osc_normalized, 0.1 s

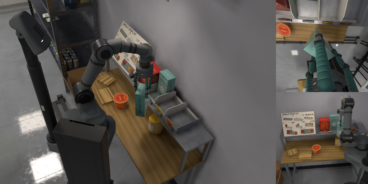R 385 -204 450, 0 -4 -100, -4 -100 4, 86. Base. Camera -748 -391 1512, 72 14 -68, 23 -97 4

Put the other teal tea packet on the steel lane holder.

[0.043, -0.014, 0.092, -0.006, 0.000, 0.115, -0.30, 0.000, 0.000, 0.000]
